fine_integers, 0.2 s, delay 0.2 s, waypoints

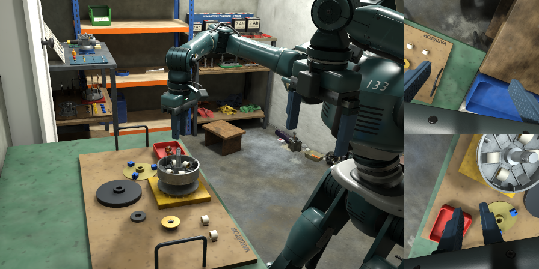R 440 -297 148, 0 0 -100, 87 49 0, 23. L 402 166 325, 1 0 -100, 0 100 0, 110. Base. Camera 884 618 599, -45 -79 -41, -88 48 4
43961,-29671,14771,15814,27134,56,2322,40187,16559,32484,-32,31337,73,11000,0,0,0

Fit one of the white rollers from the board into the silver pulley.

45643,-20335,17771,19140,24906,-29,2622,40212,16557,32491,-24,31412,-2,11000,-4,-17,-1
